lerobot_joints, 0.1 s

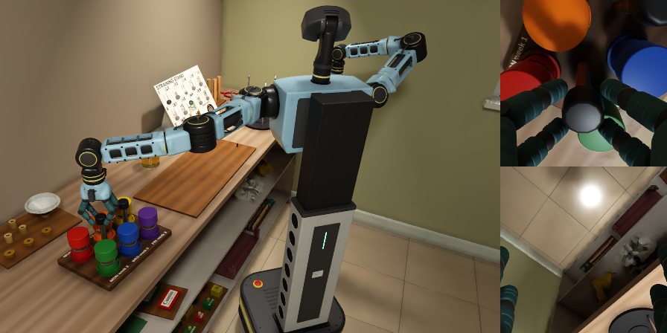R joints -23 126 28 122 119 -73 -47, 393 -263 285, 0 0 -100, 0 100 0, 112, tips 19 -66 131, 19 66 131, -19 66 131, -19 -66 131. L joints 93 135 -98 50 -88 84 170, -103 755 168, -1 0 -100, -26 -97 0, 24, tips 19 20 131, 19 -20 131, -19 -20 131, -19 20 131. Torso joints 743. Base. Camera -1105 650 927, 81 -29 -51, -30 -95 6
{"right_j1.pos": -23.5, "right_j2.pos": 126.4, "right_j3.pos": 27.8, "right_j4.pos": 121.6, "right_j5.pos": 118.8, "right_j6.pos": -73.0, "right_j7.pos": -46.6, "right_grip.pos": 100, "right_thumb_x.pos": 18.6, "right_thumb_y.pos": -65.9, "right_thumb_z.pos": 131.2, "right_index_x.pos": 18.6, "right_index_y.pos": 65.7, "right_index_z.pos": 131.2, "right_middle_x.pos": -18.6, "right_middle_y.pos": 65.7, "right_middle_z.pos": 131.2, "right_ring_x.pos": -18.6, "right_ring_y.pos": -65.7, "right_ring_z.pos": 131.2, "left_j1.pos": 92.9, "left_j2.pos": 134.6, "left_j3.pos": -98.1, "left_j4.pos": 50.0, "left_j5.pos": -88.2, "left_j6.pos": 84.1, "left_j7.pos": 170.5, "left_grip.pos": 22, "left_thumb_x.pos": 18.9, "left_thumb_y.pos": 20.5, "left_thumb_z.pos": 130.6, "left_index_x.pos": 18.6, "left_index_y.pos": -20.0, "left_index_z.pos": 130.6, "left_middle_x.pos": -18.6, "left_middle_y.pos": -20.3, "left_middle_z.pos": 131.0, "left_ring_x.pos": -18.6, "left_ring_y.pos": 20.2, "left_ring_z.pos": 130.8, "t1.pos": 743.3, "forward.pos": 0.0, "left.pos": 0.0, "turn_left.pos": 0.0}

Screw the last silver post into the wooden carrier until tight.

{"right_j1.pos": -23.5, "right_j2.pos": 126.4, "right_j3.pos": 27.8, "right_j4.pos": 121.6, "right_j5.pos": 118.8, "right_j6.pos": -73.0, "right_j7.pos": -46.6, "right_grip.pos": 100, "right_thumb_x.pos": 18.6, "right_thumb_y.pos": -65.8, "right_thumb_z.pos": 131.2, "right_index_x.pos": 18.6, "right_index_y.pos": 65.7, "right_index_z.pos": 131.2, "right_middle_x.pos": -18.6, "right_middle_y.pos": 65.7, "right_middle_z.pos": 131.2, "right_ring_x.pos": -18.6, "right_ring_y.pos": -65.7, "right_ring_z.pos": 131.2, "left_j1.pos": 92.9, "left_j2.pos": 134.5, "left_j3.pos": -98.0, "left_j4.pos": 49.7, "left_j5.pos": -88.2, "left_j6.pos": 84.1, "left_j7.pos": 169.4, "left_grip.pos": 15, "left_thumb_x.pos": 18.9, "left_thumb_y.pos": 16.5, "left_thumb_z.pos": 130.6, "left_index_x.pos": 18.6, "left_index_y.pos": -16.0, "left_index_z.pos": 130.6, "left_middle_x.pos": -18.6, "left_middle_y.pos": -15.3, "left_middle_z.pos": 131.0, "left_ring_x.pos": -18.6, "left_ring_y.pos": 16.2, "left_ring_z.pos": 130.9, "t1.pos": 743.3, "forward.pos": -0.1, "left.pos": 0.0, "turn_left.pos": 0.0}
